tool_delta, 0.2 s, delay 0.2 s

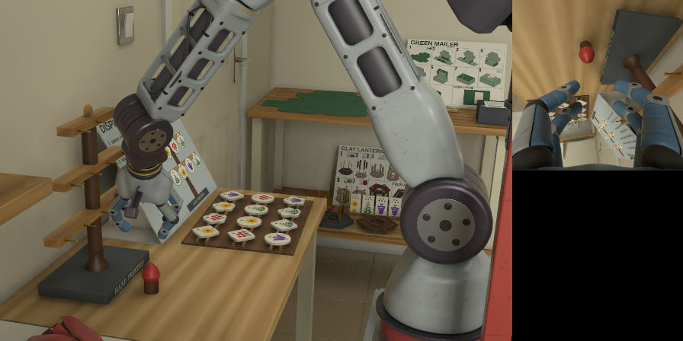R -192 474 1180, -8 85 52, -99 -14 8, 50, tips 19 -33 147, 18 33 147, -18 33 147, -18 -33 147. Base. Camera 614, 1 30 95, 100 -2 0

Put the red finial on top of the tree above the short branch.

R517494540500502473501t500500500i500500500m500500500r500500500
